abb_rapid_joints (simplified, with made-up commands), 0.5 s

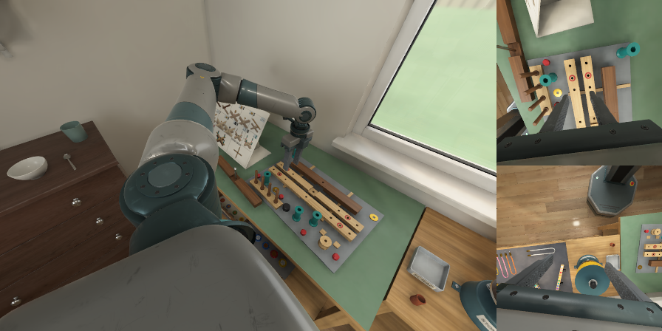R joints 112 48 -96 97 -74 98 -130, 604 -303 391, 0 0 -100, 0 100 0, 128. L joints 90 72 -106 104 86 -75 -49, 526 487 119, -1 0 -100, 99 14 -1, 52. Torso joints 724. Base. Head 62 45. Camera 94 73 691, 33 62 -71, 88 -47 0
T_ROB_R: MoveAbsJ [112.1,47.9,-96.0,97.0,-74.2,98.5,-130.5], v10, fine, tool0;
T_ROB_R: g_MoveTo 128.0;
T_ROB_L: MoveAbsJ [90.0,71.6,-105.6,104.2,86.4,-75.2,-48.8], v10, fine, tool0;
T_ROB_L: g_MoveTo 51.8;
Set_torso [723.6];
Set_base [0.0,0.0,0.0];
Set_head [62.0,45.3];

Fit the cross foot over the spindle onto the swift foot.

T_ROB_R: MoveAbsJ [112.4,47.8,-95.8,96.8,-73.8,98.9,-130.5], v10, fine, tool0;
T_ROB_L: MoveAbsJ [86.0,54.5,-106.0,87.3,88.3,-70.5,-48.0], v300, fine, tool0;
Set_torso [719.1];
Set_base [0.1,-0.1,0.0];
